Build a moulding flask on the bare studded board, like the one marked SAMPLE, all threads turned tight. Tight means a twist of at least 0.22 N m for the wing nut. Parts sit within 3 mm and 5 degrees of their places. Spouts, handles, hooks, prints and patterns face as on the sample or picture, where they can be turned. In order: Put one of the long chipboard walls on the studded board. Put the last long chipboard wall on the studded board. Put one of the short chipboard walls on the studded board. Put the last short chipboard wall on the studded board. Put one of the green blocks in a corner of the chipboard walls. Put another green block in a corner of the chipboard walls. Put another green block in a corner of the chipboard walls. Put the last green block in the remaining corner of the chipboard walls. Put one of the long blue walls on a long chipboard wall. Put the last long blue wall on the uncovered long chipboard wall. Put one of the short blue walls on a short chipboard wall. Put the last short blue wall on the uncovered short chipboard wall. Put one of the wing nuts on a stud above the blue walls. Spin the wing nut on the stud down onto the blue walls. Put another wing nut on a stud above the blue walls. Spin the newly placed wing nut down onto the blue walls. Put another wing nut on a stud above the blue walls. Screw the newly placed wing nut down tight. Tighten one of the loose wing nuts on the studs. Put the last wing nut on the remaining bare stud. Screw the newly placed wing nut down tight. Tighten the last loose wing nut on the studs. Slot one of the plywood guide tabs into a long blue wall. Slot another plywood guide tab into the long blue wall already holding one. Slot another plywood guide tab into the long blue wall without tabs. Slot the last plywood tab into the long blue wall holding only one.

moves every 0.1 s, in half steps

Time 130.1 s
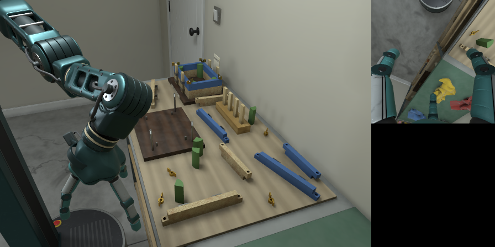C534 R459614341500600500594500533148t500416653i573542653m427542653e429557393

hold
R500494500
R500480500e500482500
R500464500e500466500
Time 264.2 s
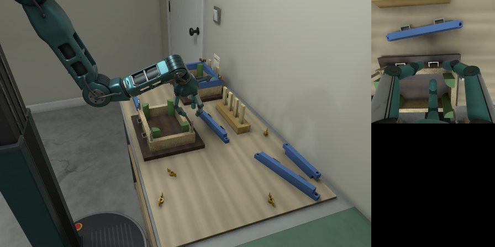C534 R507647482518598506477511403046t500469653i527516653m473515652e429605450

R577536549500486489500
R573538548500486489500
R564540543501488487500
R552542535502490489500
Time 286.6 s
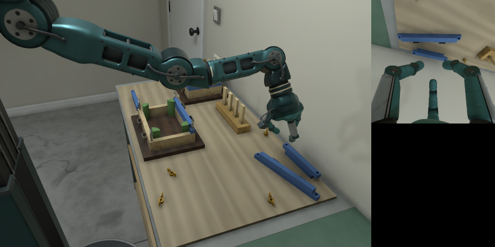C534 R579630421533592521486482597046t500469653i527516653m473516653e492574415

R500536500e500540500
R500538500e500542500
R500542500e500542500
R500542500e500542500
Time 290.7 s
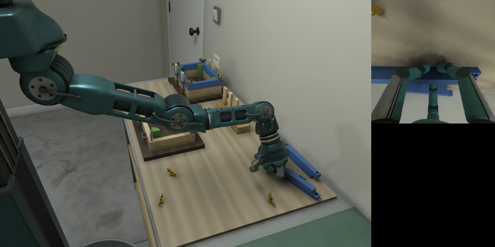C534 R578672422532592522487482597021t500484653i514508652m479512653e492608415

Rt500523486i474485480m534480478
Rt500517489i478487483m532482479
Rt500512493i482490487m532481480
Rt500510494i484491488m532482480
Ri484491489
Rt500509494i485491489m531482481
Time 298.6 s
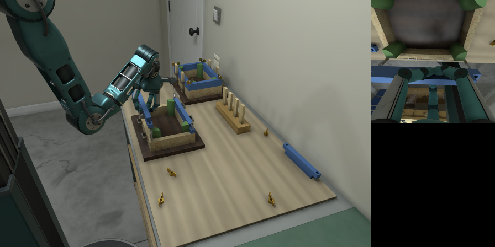C534 R462639474483599498481495402011t500493648i508505648m479512654e427608414

hold
R500498500
R499498499
R499502499
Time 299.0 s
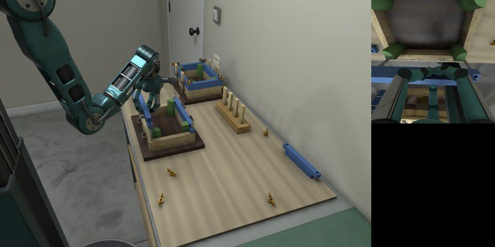C534 R462639474483599498480495402011t500493648i508505648m479512654e427608414

R499506499
R499508499
R499510499501500499500
R499514499503500497500
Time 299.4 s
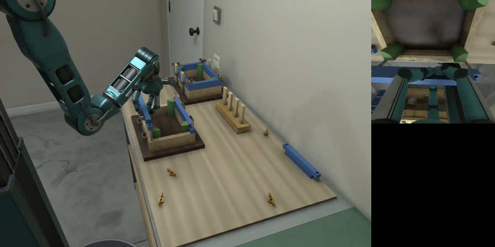C534 R462641474483599499480495402011t500493648i508505648m479512654e426609413

R497514500503500494500
R497516500
R500518500
R500520500
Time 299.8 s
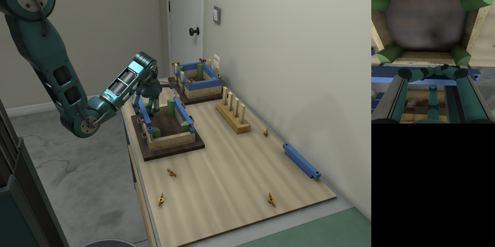C534 R461645474486599500480497402011t500493648i508505648m479512654e424609411

R500518500
hold
hold
hold
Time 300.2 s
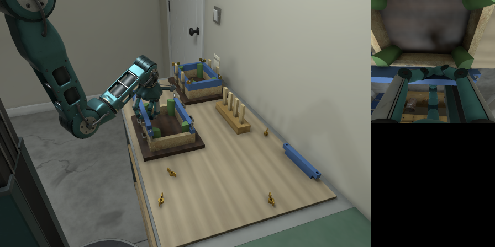C534 R461648474486599500480497402011t500493648i508505648m479512654e423609410

R499512499500500503500
R499524499499500507500
R499528499
R499526499
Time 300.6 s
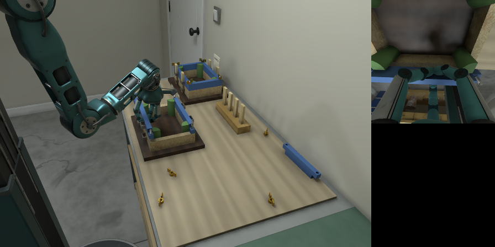C534 R461652474483599499480496402011t500493648i508505648m479512654e424609411

R499520499
R499514499m527484484
Rt500500499i495497496m520488489
Rt500488503i507504502m507496496
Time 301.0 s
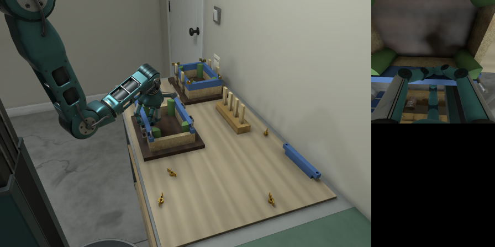C534 R461655474483599499480496402011t500493648i508505648m479512654e423609410

Rt500479504i516509504m497502498
R499500499t500479504i518510505m496502499
Rt500486502i515509503m494503500
Rt500496501i506503501m497502500
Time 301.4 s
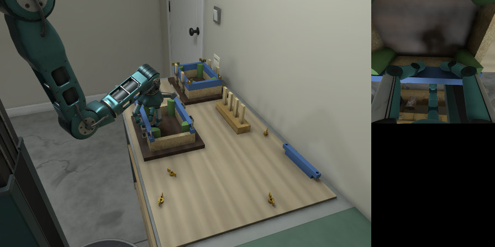C534 R461655474483598499480496402041t500470652i525514653m475514652e423609410

Rt500501500i501500500
hold
hold
R500482500
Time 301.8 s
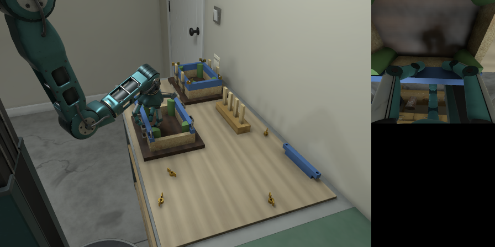C534 R461655474483598499480496402043t500471653i526515653m474515652e423609410

R500466500500498500500t500498500i501501500m499501500
R500458503501496499500
R498456509504492498500
R490456526507482498500
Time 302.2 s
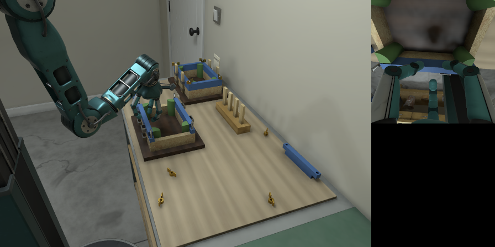C534 R461645475484599501485498401046t500469653i527516653m473515652e424609411

R482460543511476497500
R475472559514472497500
R472482572515468495500
R468492579514468494500
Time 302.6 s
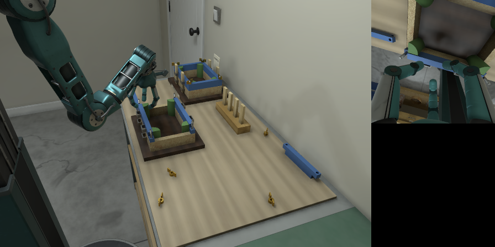C534 R455640490487599508508509401046t500469653i527516653m473516652e427608417

R467500583515468492500
R467506583515468492500
R467510583515470492500
R465516585514470491500
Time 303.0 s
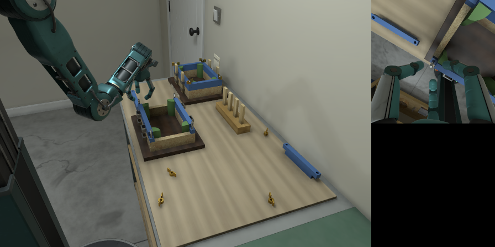C534 R448641508491598515532517407046t500469653i527516653m473516652e429605426

R465522585514470491500
R467528586515468489500
R467532583515468489500
R468538579514470488500
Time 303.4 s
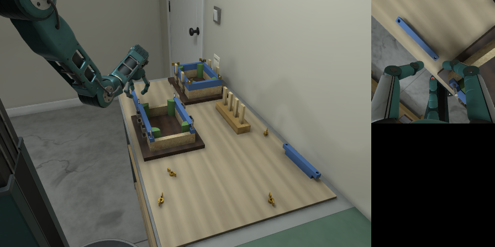C534 R441648528494597523555522419046t500469653i527516653m473516652e430601437

R472544572514470488500
R477548560511472488500
R484550547511476488500
R490544529508482491500
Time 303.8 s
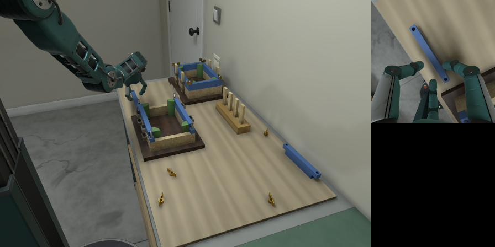C534 R436658540498596529572522434046t500469653i527516653m473516652e430594449

R495536512505488494500
R497520503
hold
hold
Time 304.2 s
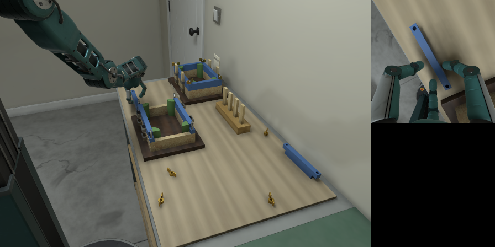C534 R436662541498595531574522437046t500469653i527516653m473516652e431592452

R501506499
R503514500501498501500
R501520501
R501524501
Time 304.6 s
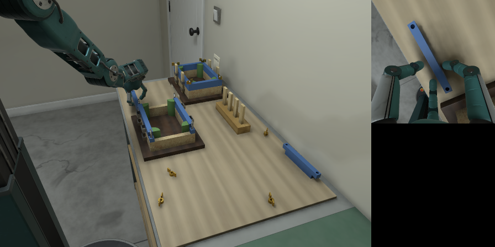C534 R436665541498595531575522438046t500469653i527516653m473516652e432591453

R500524500
R500524500
R501520499
R501512499
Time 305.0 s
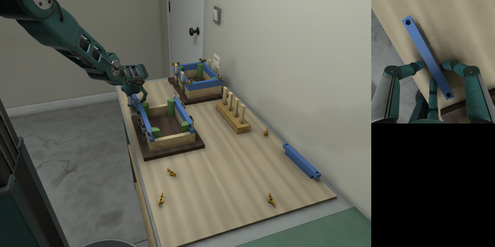C534 R436670541498595531575522438046t500469653i527516653m473516652e433588457

hold
hold
R500500500t500503500i497498500m502499500
Rt500509500i492495500m507496500
Rt500512500i489494500m510494500
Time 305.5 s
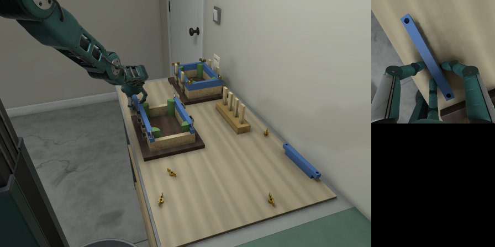C534 R436671541498595531575522438039t500472653i524514653m475514652e433587457

Rt500512500i489494500m510494500
Rt500505500i494497499m504497500
Rt500500499i500500499m505497500
Rt500507497i489494495m508495496
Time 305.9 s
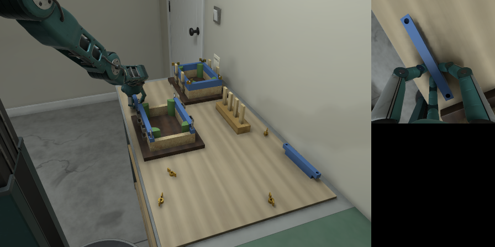C534 R436670541498595531575522438025t500481653i519511654m482510653e433587457

Rt500517491i476486486m520489488
Rt500526486i465480475m529483478
Rt500525484i462478471m530483476
R500498500t500520487m526485479
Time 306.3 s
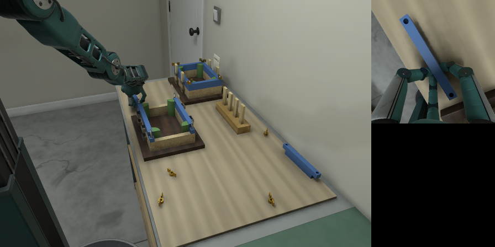C534 R436671541498595531575522438010t500493647i521512654m492504648e433587457

R500492500t500514491i462478473m521488483
R500488500t500512493i463479475m519489485
R500478500t500511493i464479476m518490486
R499470499t500510494i465480477m517490487
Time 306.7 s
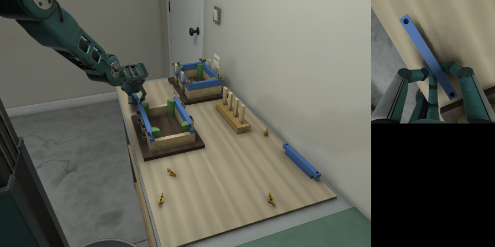C534 R436668541498595531575522438009t500494647i521512654m493504648e432589455

R500466500t500509495i467481479m516491489
R500466500t500508495i468481480m515491489
R500470500t500508495i468482481m514492490
R501476499t500507496i470482482m513492491
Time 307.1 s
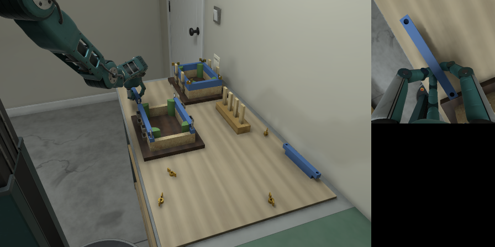C534 R436661541498595531575522438010t500493647i521512654m493504648e431592451

R500486500t500506496m512493491
Ri471483483m512493492
Rt500506497m511494493
Ri472484484
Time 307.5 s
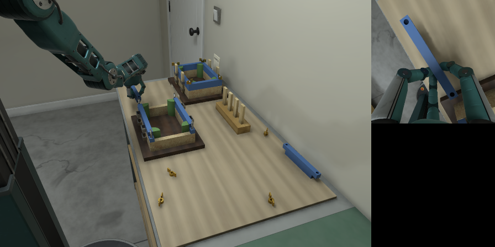C534 R436659541498595531575522438010t500493648i521512654m492504648e431593451

R500498500
R500494500503490494500t500505497
R501488501502476489500i473484485m510494493
R504482501504464484500
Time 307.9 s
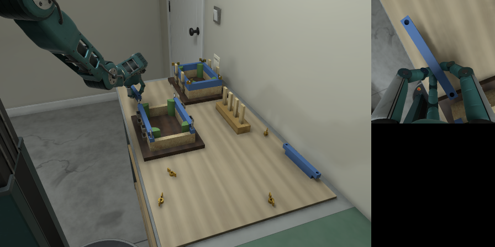C534 R436658541499595532581520444010t500493648i521512654m492504648e431592452

R506480503505456480500i474485486m509495494
R507480504506452476500
R510476504506450476500
R510476504503450476500t500504498
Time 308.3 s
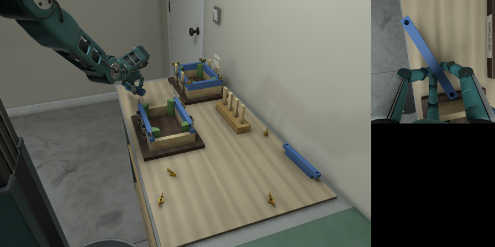C534 R438653542503593536597506477010t500493648i521512655m492504648e433589455

R512478505502452474500
R510478504503452473500
R512478505502450472500
R513478504499450472500
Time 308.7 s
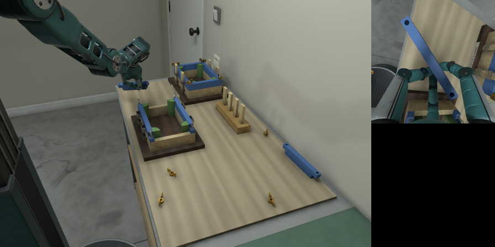C534 R440649543507591540599488510010t500493648i521512655m492504648e434584460

R513480504499452472500i475486487m508495495
R513480504497452470500
R513480501496452472500
R513480501495452470500
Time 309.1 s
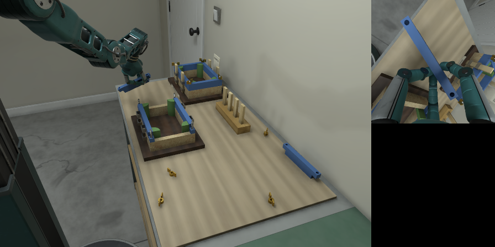C534 R444644544512590542580466549010t500493648i521512655m492504648e433580465

R514482499495454470500
R514480499492454471500
R513482498492454471500
R511482497492454471500t500503498m507496495
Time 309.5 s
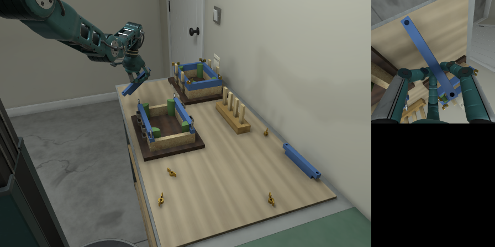C534 R447640544517589543548455575010t500493648i522512655m492504648e431576468

R514484494489454471500
R515484492487454469500
R512484490486452471500t500504498i475485486m508495495
R512486490485454472500t500505497i473485485m510494494
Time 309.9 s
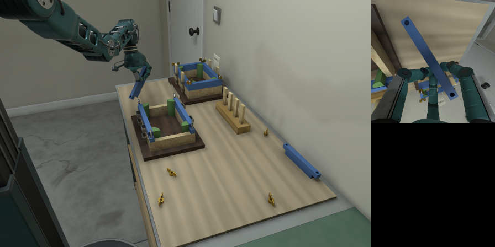C534 R450636542521588542508456589011t500493648i521512655m492504648e427576469

R511486488485454472500
R511488485482454472500
R512488484482454472500
R511488485481454474500
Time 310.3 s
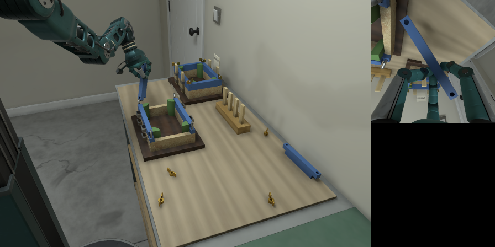C534 R453634539525589538468470590010t500493648i521512655m492504648e424579467

R511490483479454475500
R511490480478454477500
R509492478478454477500
R509492478476454478500
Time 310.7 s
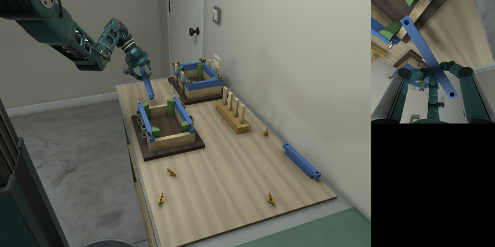C534 R455632535528590533438490578010t500493648i521512655m492504648e421583464

R508494477475454480500
R508494477474454481500
R506496476474452481500
R506498476474452484500
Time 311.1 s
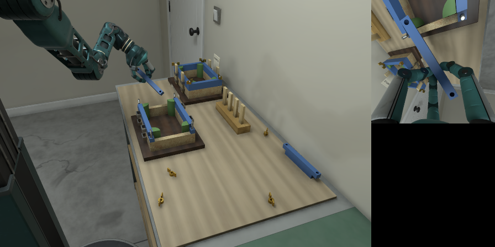C534 R457630530531591526415514551010t500493648i521512655m492504648e419589458

R507500474473454486500
R507500474473454486500
R505502474471452487500
R503504476471452490500
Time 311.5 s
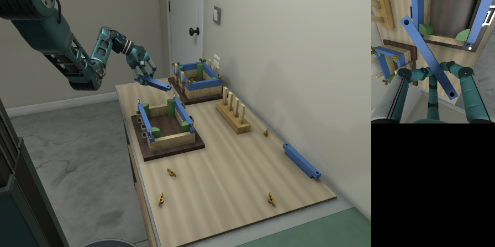C534 R458631524533593517406532507010t500493648i521512655m492504648e418595451

R503508476470454491500
R505512477470454491500
R505516477470452494500
R503520479469452496500
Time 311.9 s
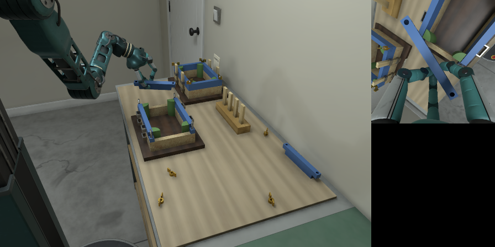C534 R459633519534594508412534466010t500493648i521512655m492504648e419599444

R502524483470454497500
R501530487472458498500
R501534490476462500500
R501534493483474501500
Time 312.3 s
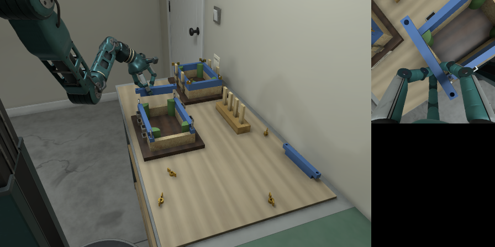C534 R459640515534594498429524434010t500493648i521512655m492504648e420601440

R501530499492486500500
R500518500497494500500
R500504500500498500500
hold
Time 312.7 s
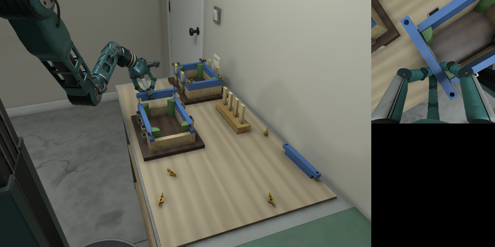C534 R459644515534594497434521428010t500493648i521512655m492504648e420601439

hold
R499502499500502497500
R497504497
R499508499
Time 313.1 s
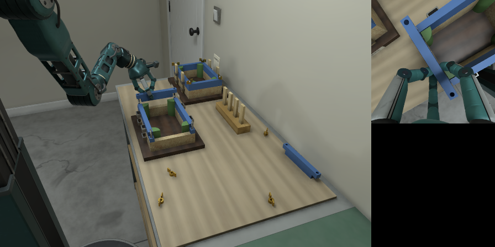C534 R459644515535594496434522429010t500493648i521512655m492504648e420601439

R499510499499500499500
R500514500497500497500
R499516501496500499500
R499518501
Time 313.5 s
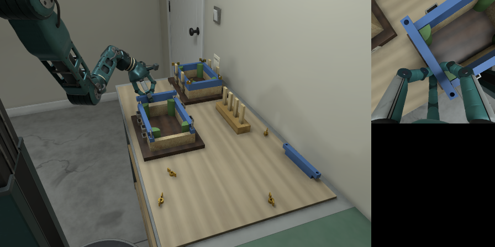C534 R459648515536593494434521428010t500493648i521512655m492504648e419601440

R500518500
R500518500
R500516500
R500508500
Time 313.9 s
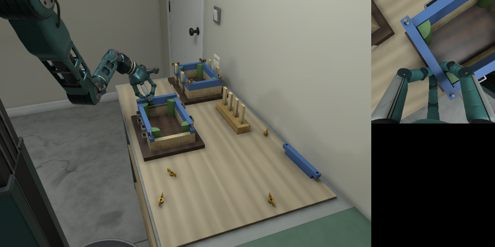C534 R459652515536593494434521428010t500493648i521512655m492504648e419601440

hold
hold
R500508500503500500500
R500514500506500500500
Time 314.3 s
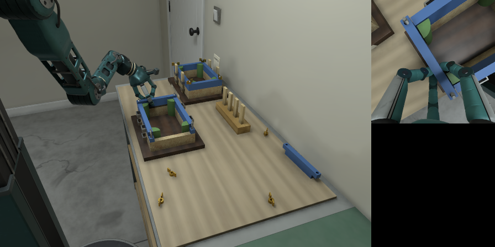C534 R459653515536593495434522428010t500493648i521512655m492504648e419601440

R500512500
R500510500t500504498i474485486m509495494
Rt500498500i481489490m503498497
Rt500487503i494496495m491505502
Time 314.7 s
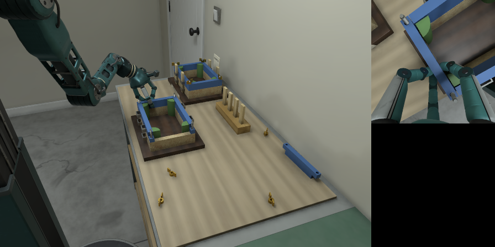C534 R459654515536593496434523429011t500492648i522512655m492504648e419601439

Rt500479504i503502497m483510504
Rt500480504i504502498m482510505
Rt500489502i505503499
Rt500497501m495503501
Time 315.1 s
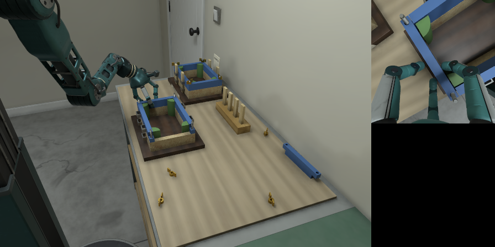C534 R459655515536593496434523429041t500470652i525514652m475514652e419601439

Ri501500500m499501500
hold
hold
R500482500
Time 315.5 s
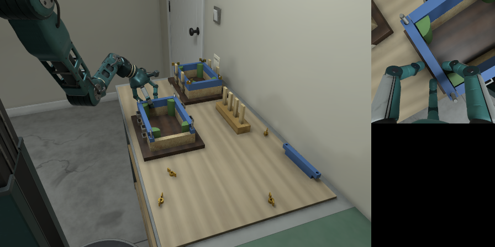C534 R459654515536593496434523429043t500470653i526515652m474515653e419601439

R500464500501500501500
R502456504504504504500
R505460510510510509500
R508466524520520516500
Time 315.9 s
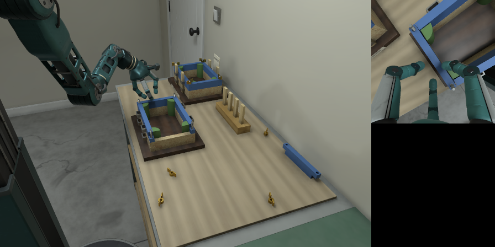C534 R459645517531595501429523434043t500470653i526515652m474515653e420601440

R511476532529528521500
R517480538535532524500
R520480540536534525500
R521478542536534525500
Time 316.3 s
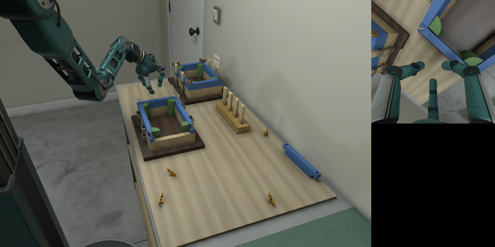C534 R462641525517597518413523456042t500470653i526515652m474515653e424599443

R524478541536534525500
R529476540538534527500
R533474538538534527500
R537470537536534525500
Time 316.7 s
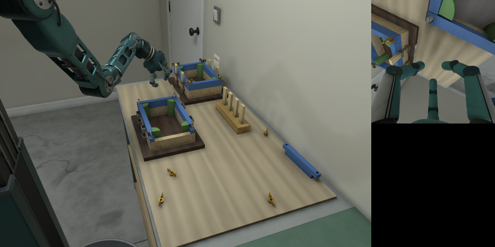C534 R469635536505589545401511490042t500470653i526515652m474515653e429597446

R541468535538536524500
R545466534538536524500
R548462531536536523500
R552460526536536523500
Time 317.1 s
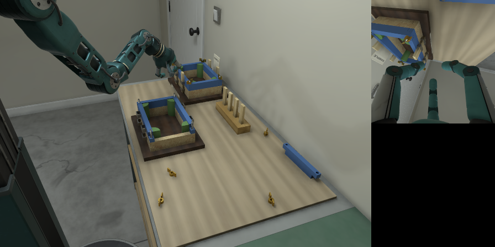C534 R479627543506574567402492518042t500470653i526515652m474515653e434594448

R556462525538536524500
R560460520538534524500
R563458514538536524500
R567456510538536524500
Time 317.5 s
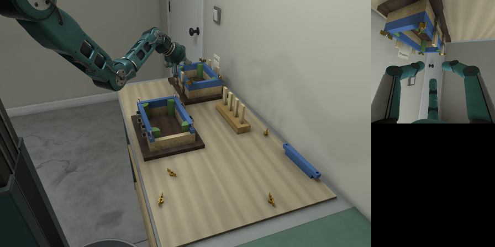C534 R493617548515554583414466537042t500470653i526515652m474515653e439592449

R568454506536536523500
R571456500536536523500
R575456496538536521500
R577458490539536522500
